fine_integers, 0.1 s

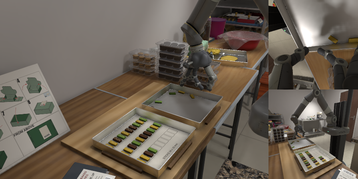R 471 -142 93, -29 -8 -95, 94 -20 -27, 25, tips 0 -26 176, 30 125 157, 0 23 178, -30 124 157. Camera -60 897 608, 63 -65 -43, -72 -69 -1
47137,-14185,9315,-23060,-18962,4239,2526,0,-2551,17585,3034,12463,15711,0,2305,17783,-3034,12442,15713

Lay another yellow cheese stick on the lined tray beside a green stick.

47129,-14060,7718,-23061,-18959,4242,2588,0,-2586,17592,3034,12519,15664,0,2337,17791,-3034,12387,15748
